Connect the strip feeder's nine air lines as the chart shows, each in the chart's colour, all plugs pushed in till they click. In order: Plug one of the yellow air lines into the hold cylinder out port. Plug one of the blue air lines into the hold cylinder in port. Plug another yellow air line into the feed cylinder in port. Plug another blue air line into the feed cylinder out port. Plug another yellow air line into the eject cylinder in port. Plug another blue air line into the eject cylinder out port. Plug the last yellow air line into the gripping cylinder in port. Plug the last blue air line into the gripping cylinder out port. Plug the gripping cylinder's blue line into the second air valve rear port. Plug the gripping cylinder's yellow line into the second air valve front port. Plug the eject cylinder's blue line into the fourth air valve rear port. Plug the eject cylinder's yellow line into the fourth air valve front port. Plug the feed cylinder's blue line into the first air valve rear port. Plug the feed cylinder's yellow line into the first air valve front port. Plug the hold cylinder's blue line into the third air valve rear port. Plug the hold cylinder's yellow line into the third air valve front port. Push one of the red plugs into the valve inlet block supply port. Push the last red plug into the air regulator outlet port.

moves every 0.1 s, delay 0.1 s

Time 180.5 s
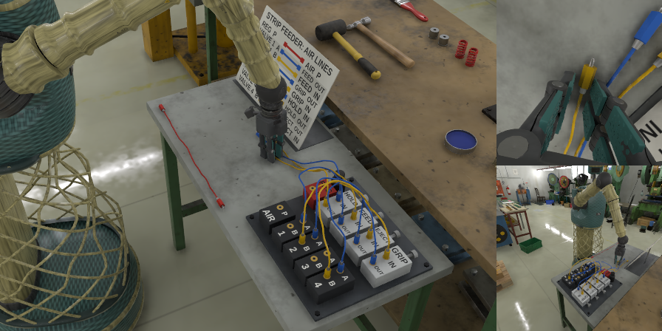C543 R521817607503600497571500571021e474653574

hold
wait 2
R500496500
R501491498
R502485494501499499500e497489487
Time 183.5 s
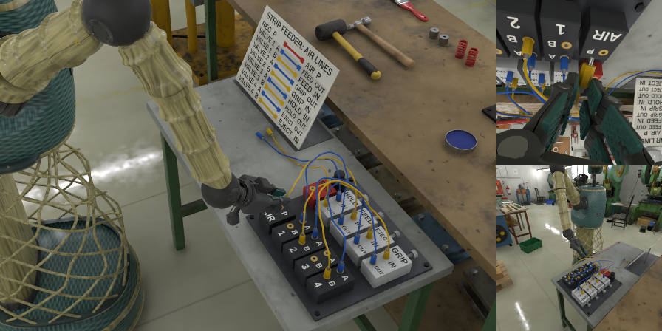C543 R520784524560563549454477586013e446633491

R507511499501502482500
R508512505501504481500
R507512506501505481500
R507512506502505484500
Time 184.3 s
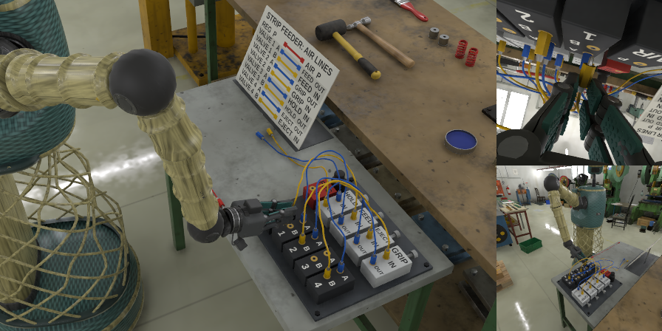C543 R526793524586528543455499589013e456659479

R500500501
hold
hold
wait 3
R500499502
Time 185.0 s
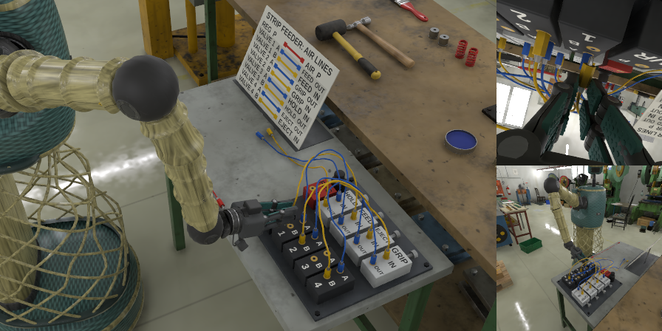C543 R526794524587526542456500590013e457661478

hold
hold
hold
R501502501504500492500
R503503502508500485500
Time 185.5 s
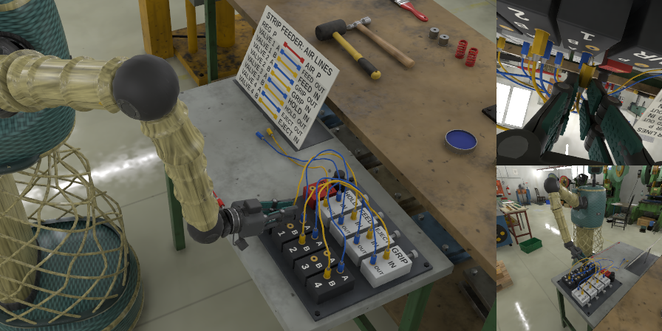C543 R526793525587526542456500590013e457661478

R502506500509500484500
R500507499507499487500
R498506500504499492500
R498505501
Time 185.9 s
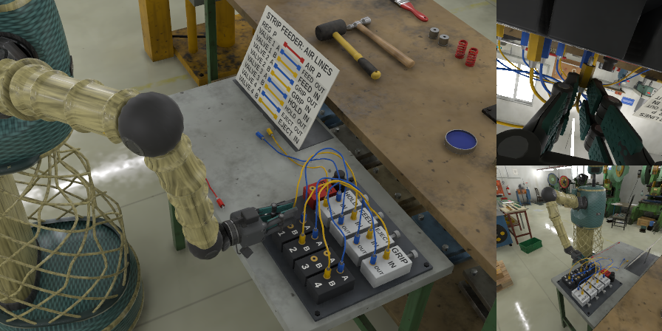C543 R527796525590503544456499590013e458678471

R499505500
R499506500500500500500
R498507500
R498507500
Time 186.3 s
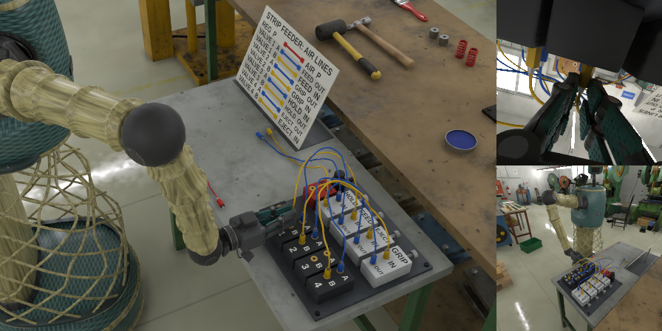C543 R527798525590499544456500590013e459682470

R499508500
R499509500
hold
hold
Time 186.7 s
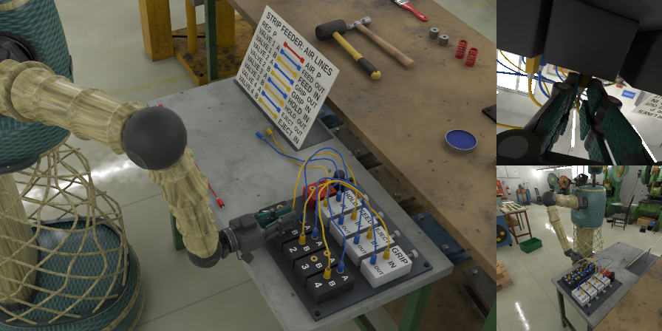C543 R527799525590498544456500590013e460684471

R499502500
R499500500499500502510
R499499500499500502509
hold
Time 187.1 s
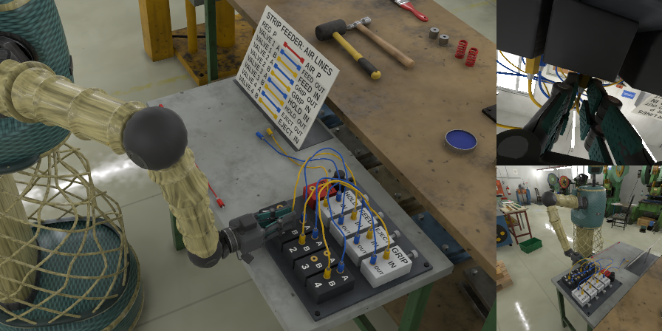C543 R526800524590499544456500590018e460684471

hold
hold
R496499499
R492497497
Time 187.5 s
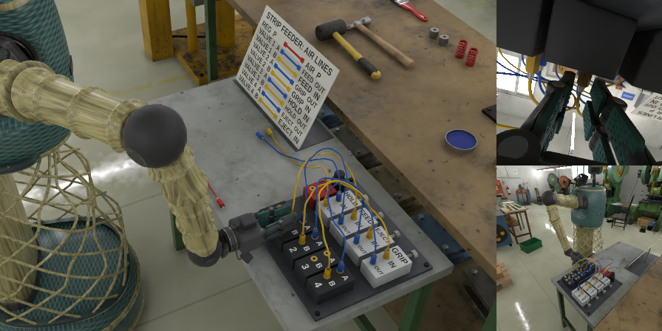C543 R526799525590500544456500590023e459683471

R488491495500500502500
R487485495501500505500
R489478498501500510500
R492472501500500514500
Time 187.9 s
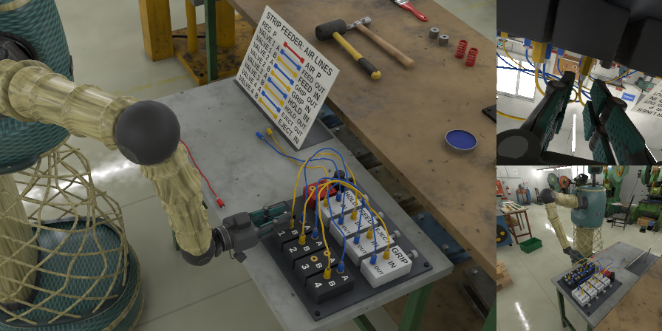C543 R522796522590503544456498590023e456677469

R496467504500499516500
R499465505501499517500e478438516
R500464504501500519500e475437520
R500464504501500520500
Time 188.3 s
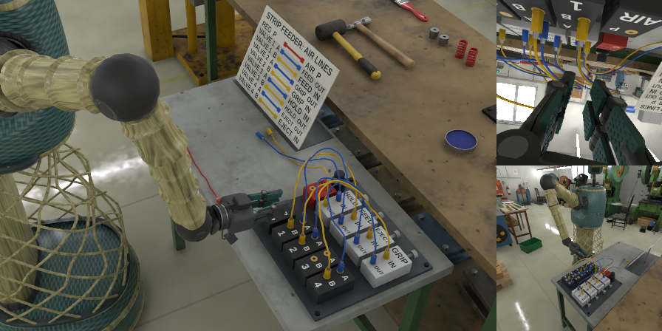C543 R520783524586523546457486589023e448654473

R500464505501500520500
R501465506500500519500
R501465507500500519500
R501467507500501519500
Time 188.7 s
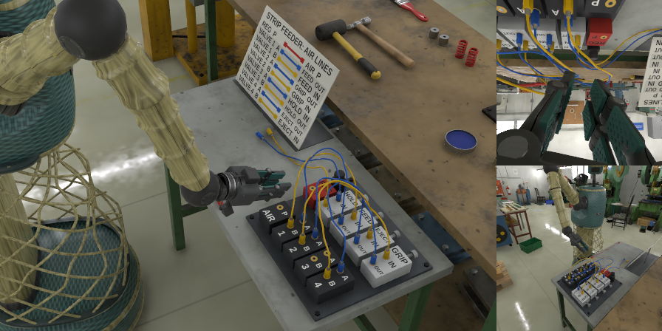C543 R520768526576545547462472588023e435629482

R501472509500503519500
R501478512499505518500
R502486516497508516500
R502492519496510515500
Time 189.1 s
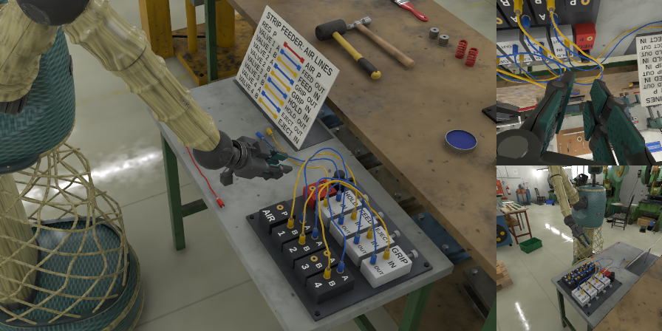C543 R520756530563564544475463589023e422617485

R501496523496511515500
R501498523496512514500
R501499522496512514500e506502504
R501499523496512514500e507509495
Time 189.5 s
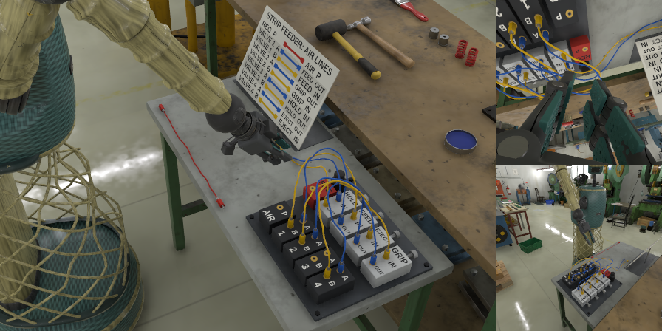C543 R521754539553579531498465594023e423612494

R501499523496512514500e512507502
R500501525496511514500e517503514
R499507531497511512500e522501527
R499512536498510510500e526500537
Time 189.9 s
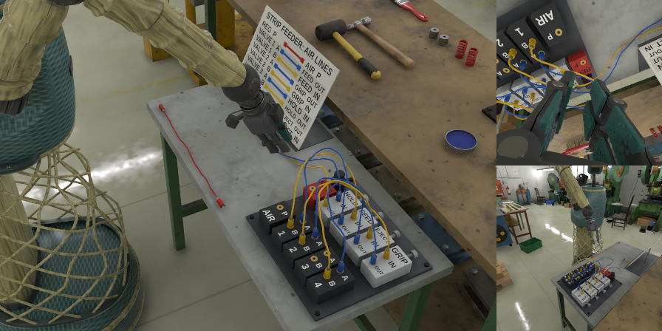C543 R521754549539591518522473594023e428614496

R499518540498509509500e529501547
R498522544499509508500e530504551
R498525547499509507500e529507552
R498524547499509506500e528509550
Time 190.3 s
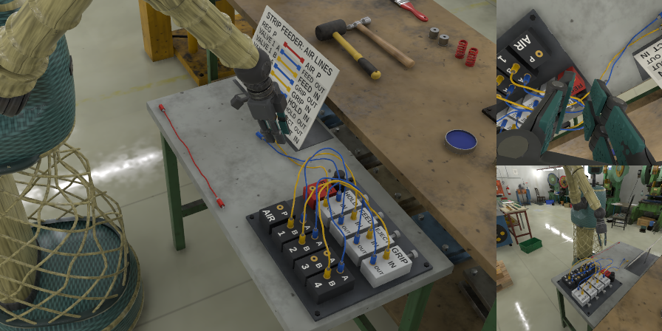C543 R521761566527596510539479590023e440614516

R497525547500509506500e526513547
R497525547500508506500
R497525547500508507500
R497524546499509507500
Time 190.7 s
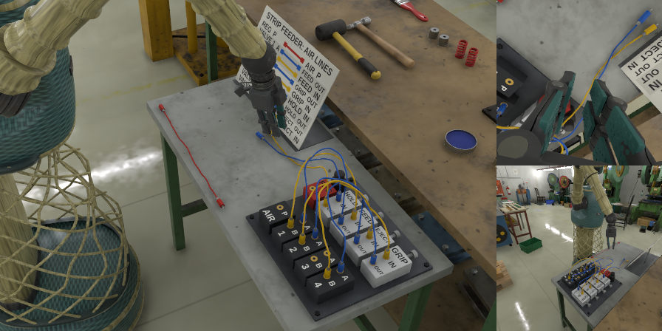C543 R520772586519598506552485584023e452620538

R497525546500509506500e522523538
R497525547500508506500e521525534
R498526545500509506500e520527534
R498527543500509506500e518528533
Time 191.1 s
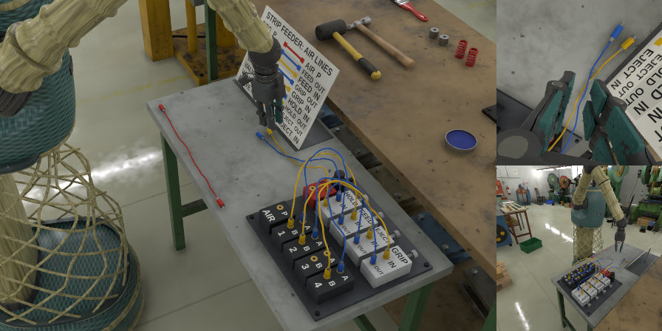C543 R519783606509600503564492576023e461629555

R497529535500509505500e517528529
R497533524500510504500
R498534513501510503500
R498532505501509502500
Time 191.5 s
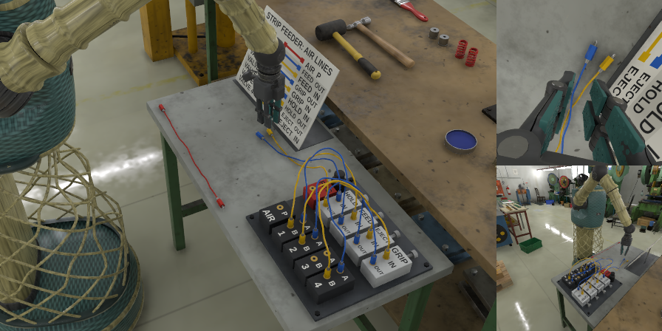C543 R518796621501600501575499566023e469642568

R499523501501507501500
R499514500501504500500
R500506500
hold
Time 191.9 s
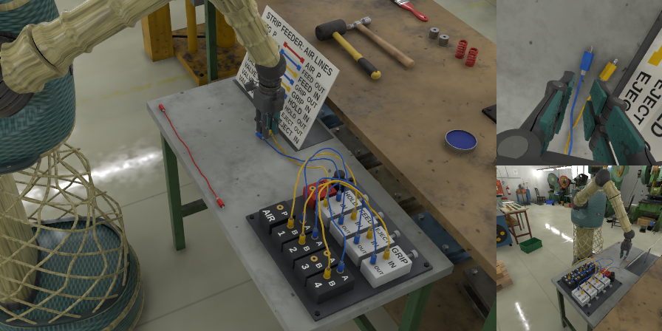C543 R518807623499600502582500558023e473649573

hold
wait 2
R500500499
hold
R500499499
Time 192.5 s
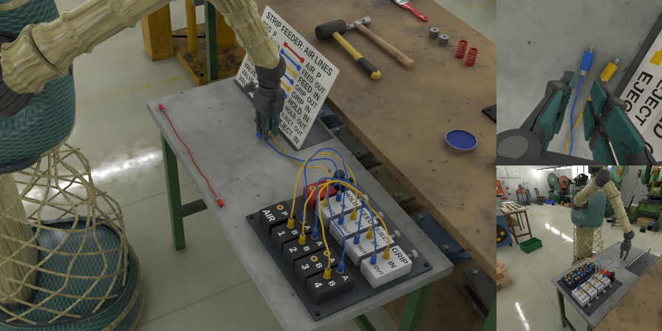C543 R518807623499600502582499558023e473649573

hold
hold
hold
R498504502
R496509505
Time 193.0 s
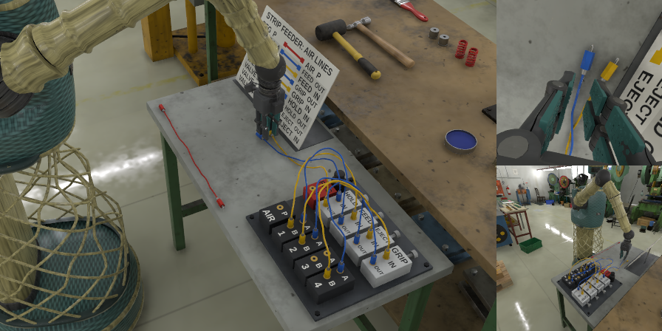C543 R518807622499600502582499558023e473649573

R495514507e504511508
R495517507499499500500
R497517504
R499514502
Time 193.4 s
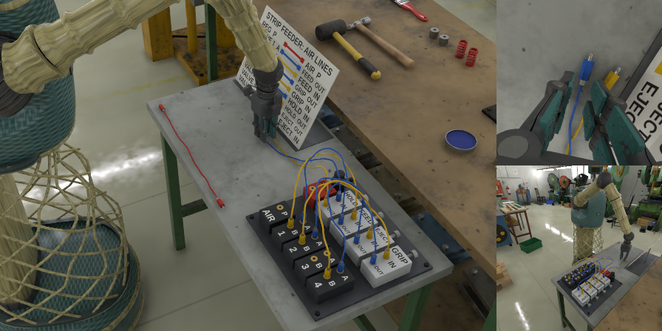C543 R516813625499600502581500558023e474653576

R500509501
R500505501
hold
R500501500
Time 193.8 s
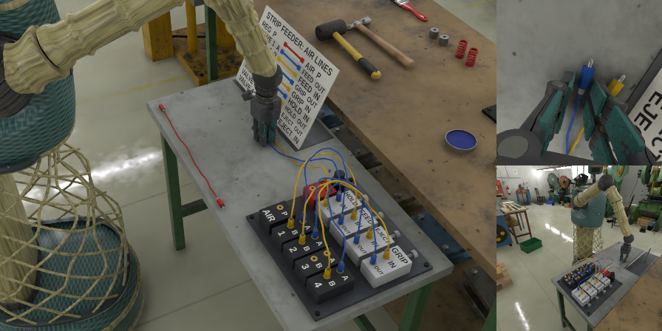C543 R516817626499600502581500558023e475656579

R500500500500500500477
hold
hold
hold
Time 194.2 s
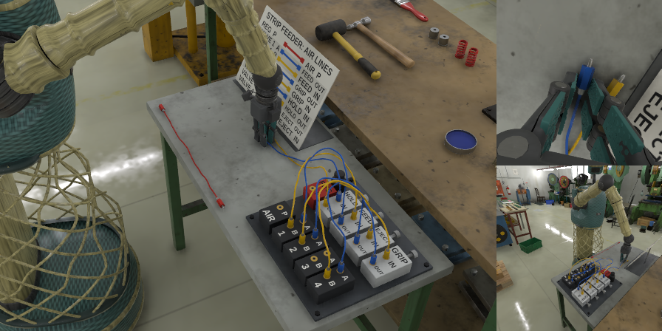C543 R516817626499600502581500558014e475656579

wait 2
R501497499
R501492498
R503485494500499499500
R504478489500497498500
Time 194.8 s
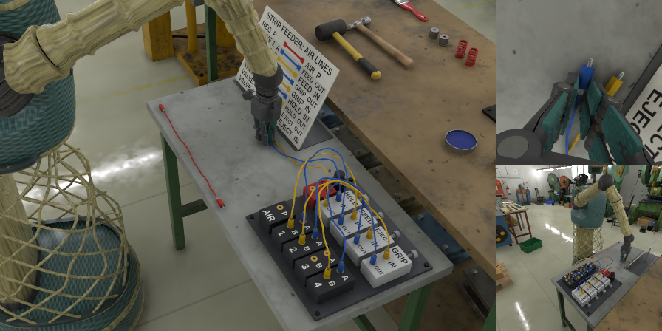C543 R516816625499600502581500558013e475655578

R507470482500495497500e491475481
R510464475499492495500e487470479
R512461469498490493500e483465479
R513460465498488491500e480465480
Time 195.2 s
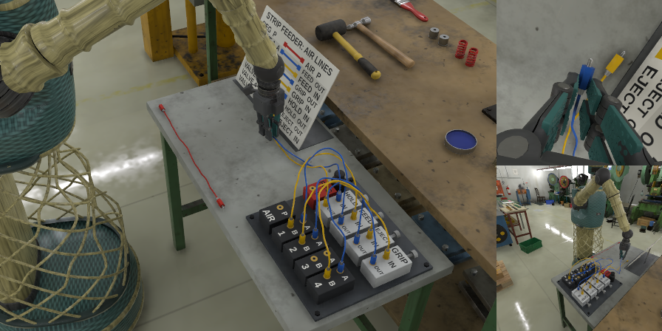C543 R519804618504600501576496565013e470645571

R514460464498487490500e478465479
R513460463497487491500
R513460463497487491500
R513459462498487491500
